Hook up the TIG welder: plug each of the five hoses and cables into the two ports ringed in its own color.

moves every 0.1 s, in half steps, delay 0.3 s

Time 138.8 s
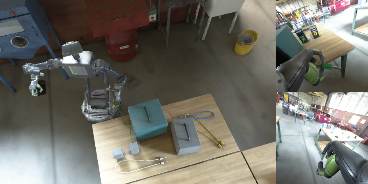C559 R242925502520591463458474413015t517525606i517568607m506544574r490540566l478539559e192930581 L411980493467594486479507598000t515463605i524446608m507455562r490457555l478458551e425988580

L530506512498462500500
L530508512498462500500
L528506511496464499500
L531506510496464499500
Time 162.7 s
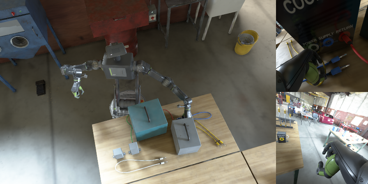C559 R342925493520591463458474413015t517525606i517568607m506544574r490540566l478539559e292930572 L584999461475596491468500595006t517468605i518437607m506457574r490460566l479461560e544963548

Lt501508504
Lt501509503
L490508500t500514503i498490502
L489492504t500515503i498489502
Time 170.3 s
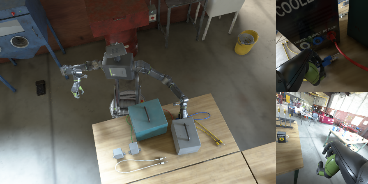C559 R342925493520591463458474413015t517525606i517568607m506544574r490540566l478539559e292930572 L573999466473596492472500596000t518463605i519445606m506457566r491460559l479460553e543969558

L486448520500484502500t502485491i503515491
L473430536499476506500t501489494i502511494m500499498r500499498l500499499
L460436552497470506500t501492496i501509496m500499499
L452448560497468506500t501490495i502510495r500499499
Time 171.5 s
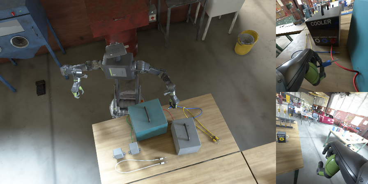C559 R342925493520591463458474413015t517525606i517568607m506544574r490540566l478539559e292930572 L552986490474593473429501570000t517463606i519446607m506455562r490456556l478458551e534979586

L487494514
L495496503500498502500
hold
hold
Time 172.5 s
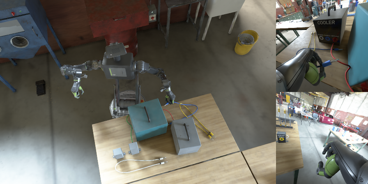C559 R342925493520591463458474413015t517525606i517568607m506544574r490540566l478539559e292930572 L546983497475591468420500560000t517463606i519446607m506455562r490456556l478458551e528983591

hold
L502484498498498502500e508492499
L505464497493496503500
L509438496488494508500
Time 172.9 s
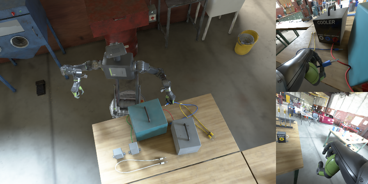C559 R342925493520591463458474413015t517525606i517568607m506544574r490540566l478539559e292930572 L546983497475591468420500561000t517463606i519446607m506455562r490456556l478458551e528983591

L511420494484492511500t503484490i503515490
L514410492482492511500t502488494i502511494r500500499
L512410492480492510500
L514410490480490510500t502486492i502513492
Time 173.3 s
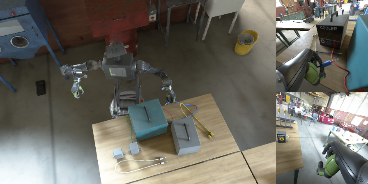C559 R342925493520591463458474413015t517525606i517568607m506544574r490540566l478539559e292930572 L548974496473588461418500558000t517463606i519446607m506455562r490456556l478458551e530981589

L514408490481490513500t503484491i502515490
L512410492481492513500t503482490i502517489
L512410492482492511500t504482489i504517488
L514410492480490510500e532464469
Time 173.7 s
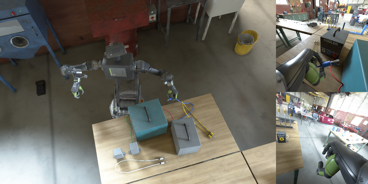C559 R342925493520591463458474413015t517525606i517568607m506544574r490540566l478539559e292930572 L550954494469579447415502552000t516463606i520446608m506455562r490457555l478458551e536978581

L514408492480490510500t504482489
L514410492482490511500
L518412493482490511500
L521414496480492510500
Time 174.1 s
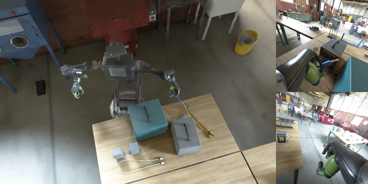C559 R342925493520591463458474413015t517525606i517568607m506544574r490540566l478539559e292930572 L553934492467567434411501546000t516463606i519446608m506455562r490457555l478458551e542971573

L527412497478492508500
L533416498480492507500
L536418501480492507500
L540418501480492507500
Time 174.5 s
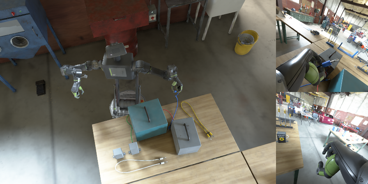C559 R342925493520591463458474413015t517525606i517568607m506544574r490540566l478539559e292930572 L557914490467554423408500540000t516463606i519446608m506455562r490457555l478458551e549962566

L542420502481492505500
L542420502479492504500e514458499
L542420502479490506500
L542420502480490507500
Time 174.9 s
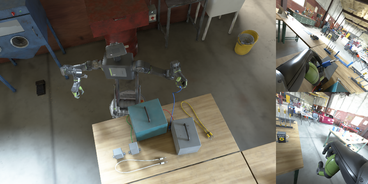C559 R342925493520591463458474413015t517525606i517568607m506544574r490540566l478539559e292930572 L566896490469541414406501534000t516463606i519446608m506455562r490457555l478458551e553953562

L540420501481492505500
L540420501481492505500
L540420501480490507500
L542420502479490506500
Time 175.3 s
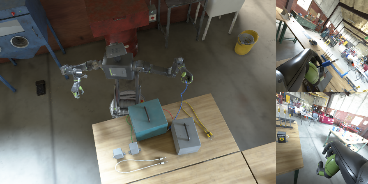C559 R342925493520591463458474413015t517525606i517568607m506544574r490540566l478539559e292930572 L576879490473526407404501528000t516463606i519446608m506455562r490457555l478458551e556943561

L540422501481492505500
L534432502483494505500
L526444501485494503500
L518458501489494502500
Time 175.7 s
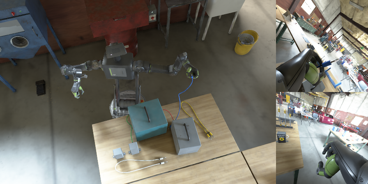C559 R342925493520591463458474413015t517525606i517568607m506544574r490540566l478539559e292930572 L586861490478511403403501523000t516463606i519446608m506455562r490457555l478458551e558932561

L512470500493496503500
L506484501496498501500
L500494502
hold
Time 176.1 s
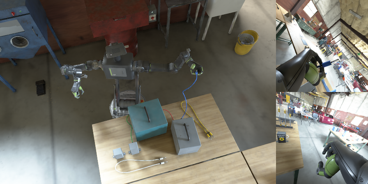C559 R342925493520591463458474413015t517525606i517568607m506544574r490540566l478539559e292930572 L591850490481502402402500519000t516463606i519446608m506455562r490457555l478458551e558923562

hold
hold
hold
L496496501
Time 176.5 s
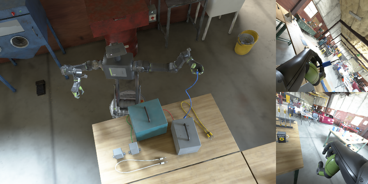C559 R342925493520591463458474413015t517525606i517568607m506544574r490540566l478539559e292930572 L592849491482500402402500518000t516463606i519446608m506455562r490457555l478458551e558922562

L494496501
hold
hold
hold
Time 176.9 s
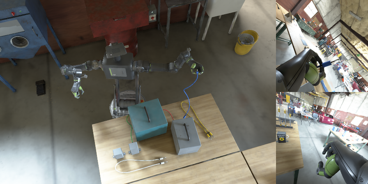C559 R342925493520591463458474413015t517525606i517568607m506544574r490540566l478539559e292930572 L592849491482500402402500518000t516463606i519446608m506455562r490457555l478458551e558922562

hold
hold
hold
hold
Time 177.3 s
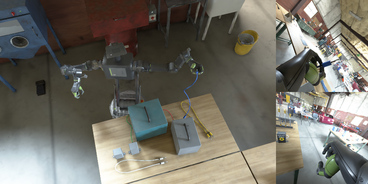C559 R342925493520591463458474413015t517525606i517568607m506544574r490540566l478539559e292930572 L592849491482500402402500518000t516463606i519446608m506455562r490457555l478458551e558922562

hold
L498498502
L492506511500500498500
L483518523503500496500
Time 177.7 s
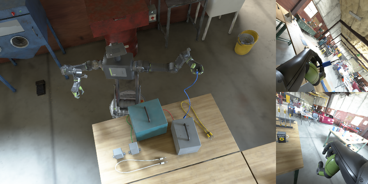C559 R342925493520591463458474413015t517525606i517568607m506544574r490540566l478539559e292930572 L592849491482500402402500518000t516463606i519446608m506455562r490457555l478458551e558922562

L473534538505502493500
L464548550506504491500
L461554558506502491500e493566497
L459556557506502489500
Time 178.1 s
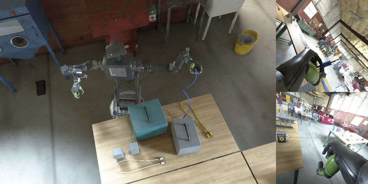C559 R342925493520591463458474413015t517525606i517568607m506544574r490540566l478539559e292930572 L589852494482502402402502518000t516463606i519446608m506455562r490457555l478458551e558925561

L459556555508504489500
L459554555508504491500
L465546548506504491500
L470538539505504493500
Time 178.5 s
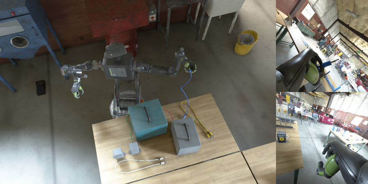C559 R342925493520591463458474413015t517525606i517568607m506544574r490540566l478539559e292930571 L581865506481507402402508520000t516463606i519446608m506455562r490457555l478458551e557939560

L478528529505502495500
L484518519503502494500
L490506510t503483491i503516490
Lt503488494i503512493
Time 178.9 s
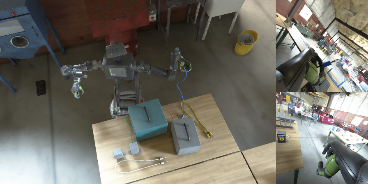C559 R342925493520591463458474413015t517525606i517568607m506544574r490540566l478539559e292930571 L575875515479512403403513522000t516463606i519446608m506455562r490457555l478458551e554948559

L498498500t502491496i502509495
hold
hold
hold
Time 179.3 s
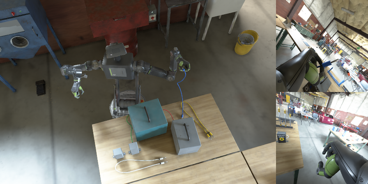C559 R342925493520591463458474413015t517525606i517568607m506544574r490540566l478539559e292930571 L573877517479513403404514523000t516464606i519446608m506455562r490457555l478458551e553950558

L500498500
hold
hold
hold
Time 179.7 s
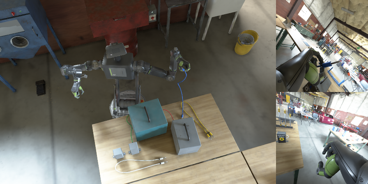C559 R342925493520591463458474413015t517525606i517568607m506544574r490540566l478539559e292930571 L573877517479514403404514523000t516464606i522446608m506455562r490457555l478458551e553950558

hold
hold
hold
B499497501
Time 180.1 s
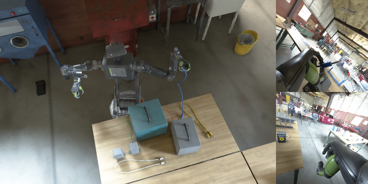C559 R342925493520591463458474413015t517525606i517568607m506544574r490540566l478539559e292930571 L574877517479514403404514523000t516464606i522446608m506455562r490457555l478458551e553950558

B496489504
B492477509
B488465514
B485454518
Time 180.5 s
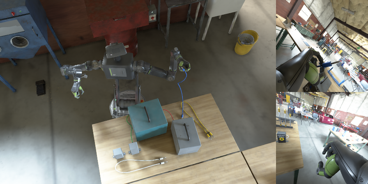C559 R342924493520591463458474413015t517525606i517568607m506544574r490540566l478539559e291930572 L574877518479514403404514523000t516464606i522446608m506455562r490457555l478458551e553950558

B483446521
B481442523
B480440524
B480441523
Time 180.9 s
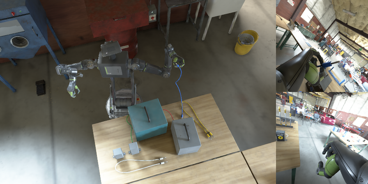C559 R330924496522591464462474411015t517525606i517568607m506544574r490540566l478539559e278929574 L560877531483514402403514519000t516464606i522446608m506455562r490457555l478458551e541950569

B482444522
B484449520
B486457517
B489467513
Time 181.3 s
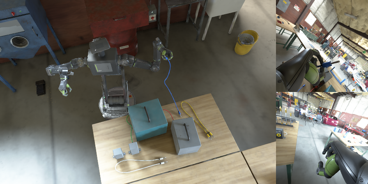C559 R311925501525591466469474409015t517525606i517568607m506544574r490540566l478539559e255930572 L538876552490514401402514512000t516464606i522446608m506455562r490457555l478458551e516950588

B493479508
B497492503
hold
hold
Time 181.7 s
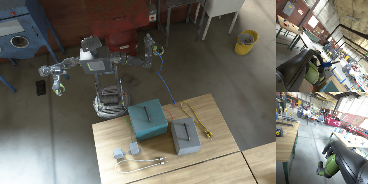C559 R297925502527591467473474407015t517525606i517568607m506544574r490540566l478539559e237930571 L521876565495513401401515507000t516464606i522446608m506455562r490457555l478458551e497950600

hold
hold
hold
hold
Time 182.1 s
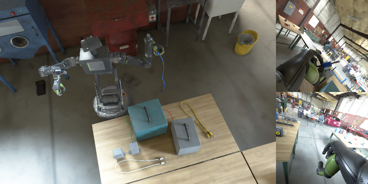C559 R299924502526591467474474407015t517525606i517568607m506544574r490540566l478539559e235931570 L524877564495514401401514507000t516464606i522446608m506455562r490457555l478458551e495950602

hold
hold
hold
hold
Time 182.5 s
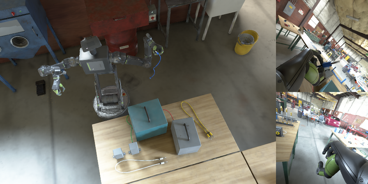C559 R298925502526591467473474407015t517525606i517568607m506544574r490540566l478539559e235930571 L522876565495514401401514507000t516464606i522446608m506455562r490457555l478458551e495950602

hold
hold
hold
hold
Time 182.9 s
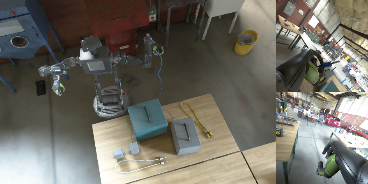C559 R298925502526591467473474407015t517525606i517568607m506544574r490540566l478539559e235930571 L522877565495514401401514507000t516464606i522446608m506455562r490457555l478458551e495950602

hold
hold
hold
hold
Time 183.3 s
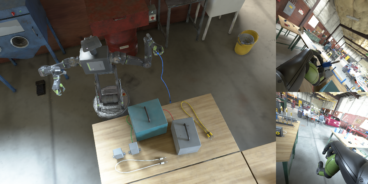C559 R298925502526591467473474407015t517525606i517568607m506544574r490540566l478539559e235930571 L522877565495514401401514507000t516464606i522446608m506455562r490457555l478458551e495950602

hold
hold
hold
hold
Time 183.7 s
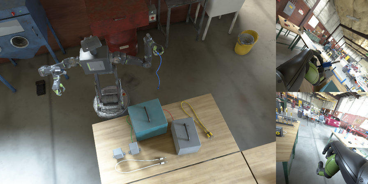C559 R298925502526591467473474407015t517525606i517568607m506544574r490540566l478539559e235930571 L522877565495514401401514507000t516464606i522446608m506455562r490457555l478458551e495950602

hold
hold
hold
hold
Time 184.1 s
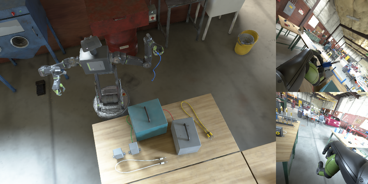C559 R298925502526591467473474407015t517525606i517568607m506544574r490540566l478539559e235930571 L522877565495514401401514507000t516464606i522446608m506455562r490457555l478458551e495950602

hold
hold
hold
hold
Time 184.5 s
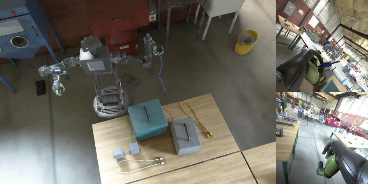C559 R298925502526591467473474407015t517525606i517568607m506544574r490540566l478539559e235930571 L522877565495514401401514507000t516464606i522446608m506455562r490457555l478458551e495950602

hold
hold
hold
hold
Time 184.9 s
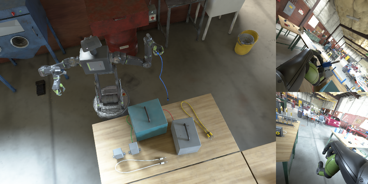C559 R298925502526591467473474407015t517525606i517568607m506544574r490540566l478539559e235930571 L522877565495514401401514507000t516464606i522446608m506455562r490457555l478458551e495950602

hold
hold
hold
hold
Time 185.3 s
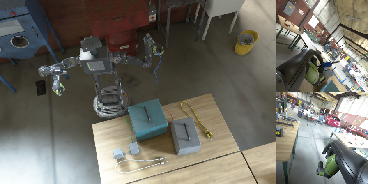C559 R298925502526591467473474407015t517525606i517568607m506544574r490540566l478539559e235930571 L522877565495514401401514507000t516464606i522446608m506455562r490457555l478458551e495950602

hold
hold
hold
hold
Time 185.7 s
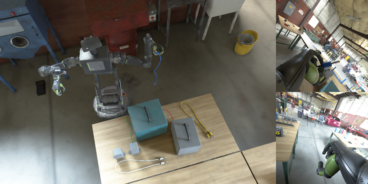C559 R298925502526591467473474407015t517525606i517568607m506544574r490540566l478539559e235930571 L522877565495514401401514507000t516464606i522446608m506455562r490457555l478458551e495950602

hold
hold
hold
hold
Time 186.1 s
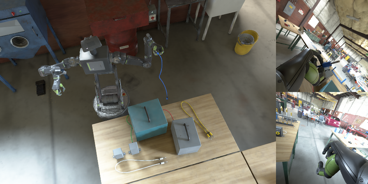C559 R298925502526591467473474407015t517525606i517568607m506544574r490540566l478539559e235930571 L522877565495514401401514507000t516464606i522446608m506455562r490457555l478458551e495950602

hold
hold
hold
hold
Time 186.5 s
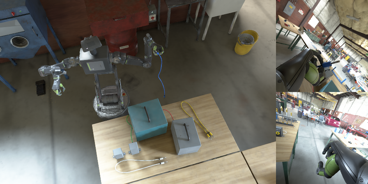C559 R298925502526591467473474407015t517525606i517568607m506544574r490540566l478539559e235930571 L522877565495514401401514507000t516464606i522446608m506455562r490457555l478458551e495950602

hold
hold
hold
hold
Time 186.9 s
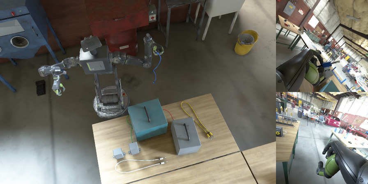C559 R298925502526591467473474407015t517525606i517568607m506544574r490540566l478539559e235930571 L522877565495514401401514507000t516464606i522446608m506455562r490457555l478458551e495950602

hold
hold
hold
hold
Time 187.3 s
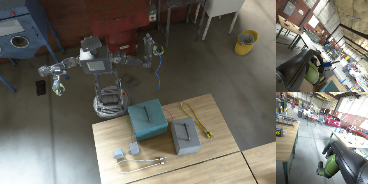C559 R298925502526591467473474407015t517525606i517568607m506544574r490540566l478539559e235930571 L522877565495514401401514507000t516464606i522446608m506455562r490457555l478458551e495950602

hold
hold
hold
hold
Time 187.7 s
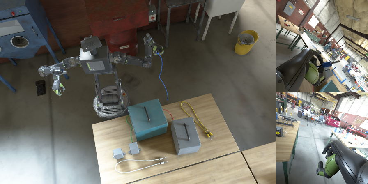C559 R298925502526591467473474407015t517525606i517568607m506544574r490540566l478539559e235930571 L522877565495514401401514507000t516464606i522446608m506455562r490457555l478458551e495950602

hold
hold
hold
hold
